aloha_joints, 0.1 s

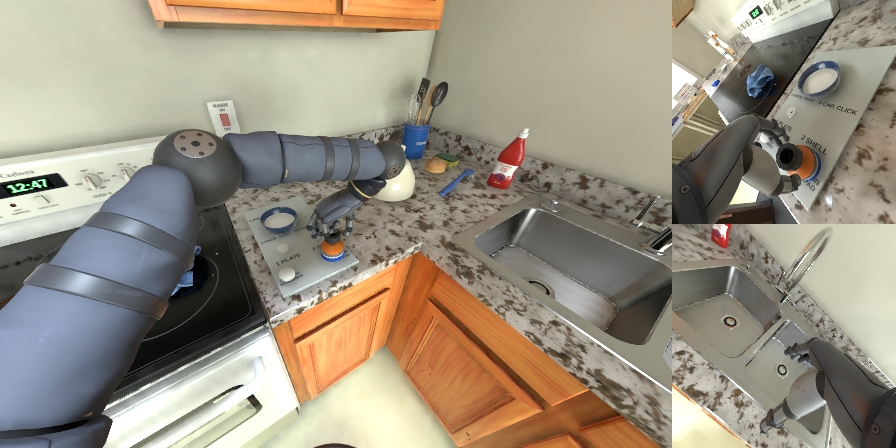R joints 99 121 -60 125 -99 98 -138, 253 -561 192, 0 0 -100, 71 -71 0, 96, tips 15 -12 123, 21 106 124, 4 106 125, -13 107 122, -28 104 102. L joints 109 -2 -113 64 103 -113 156, 556 43 76, 0 0 -100, 13 -99 0, 52, tips 15 -13 125, 24 -79 125, 6 -80 125, -10 -40 66, -21 -39 59. Torso joints 646. Base. Head 4 39. Camera 135 5 447, 78 5 -63, 7 -100 0
[1.898, -0.041, -1.966, 1.115, 1.793, -1.964, 2.716, 0.54, 0.015, -0.013, 0.125, 0.024, -0.079, 0.125, 0.006, -0.080, 0.125, -0.010, -0.040, 0.066, -0.021, -0.039, 0.059, 1.730, 2.116, -1.039, 2.178, -1.728, 1.715, -2.401, 1.00, 0.015, -0.012, 0.123, 0.021, 0.106, 0.124, 0.004, 0.106, 0.125, -0.013, 0.107, 0.122, -0.028, 0.104, 0.102, 0.646, 0.000, 0.000, 0.000, 0.069, 0.680]

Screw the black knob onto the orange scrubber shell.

[1.865, -0.056, -1.943, 1.033, 1.826, -2.022, 2.803, 0.44, 0.015, -0.017, 0.124, 0.023, -0.075, 0.125, 0.006, -0.075, 0.125, -0.010, -0.040, 0.066, -0.021, -0.039, 0.059, 1.731, 2.118, -1.037, 2.177, -1.725, 1.716, -2.403, 1.00, 0.015, -0.012, 0.123, 0.021, 0.106, 0.124, 0.004, 0.106, 0.125, -0.013, 0.107, 0.122, -0.028, 0.104, 0.102, 0.645, 0.000, 0.000, 0.000, 0.067, 0.680]
